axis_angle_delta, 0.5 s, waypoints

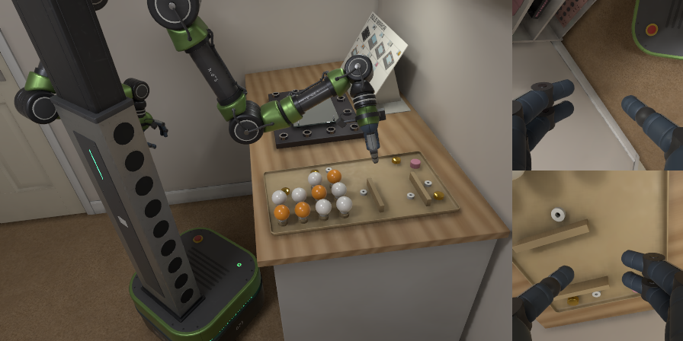R 347 -621 920, 11 -17 -98, 84 54 0, 46, tips 0 -32 146, 12 31 146, -12 31 146. L 164 221 790, 39 0 -92, -92 0 -39, 46, tips 0 32 145, 12 -31 147, -12 -30 147. Base. Camera -523 -1017 1594, 56 57 -61, 64 -76 -12

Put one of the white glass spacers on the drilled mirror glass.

right rotation: 0.81 0.59 -0.01 0.5; gripper: 4.5; thumb: 0.0 0.0 0.0; index: 0.0 0.0 0.0; middle: 0.0 -0.1 0.0
left rotation: 0.80 0.32 -0.51 0.1; gripper: 4.6; thumb: 0.0 0.1 0.0; index: 0.0 -0.1 0.0; middle: 0.0 0.0 0.0
base: 8.5 6.7 -8.2
